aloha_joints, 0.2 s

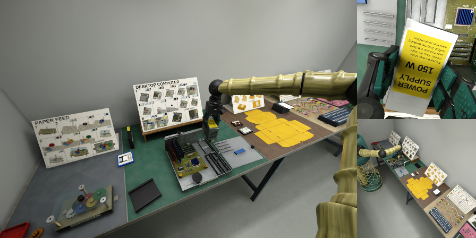R joints 125 50 49 102 -71 -73 -138, 749 -327 232, 0 0 -100, 2 100 0, 58. Torso joints 720. Base. Head -10 35. Camera 137 -16 725, 81 -14 -57, -17 -98 0
[2.175, 0.879, 0.851, 1.777, -1.242, -1.279, -2.407, 0.51, 0.720, 0.000, 0.000, 0.000, -0.174, 0.612]

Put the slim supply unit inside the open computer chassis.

[2.122, 0.873, 0.842, 1.782, -1.277, -1.227, -2.590, 0.43, 0.720, 0.000, 0.000, 0.000, -0.172, 0.611]
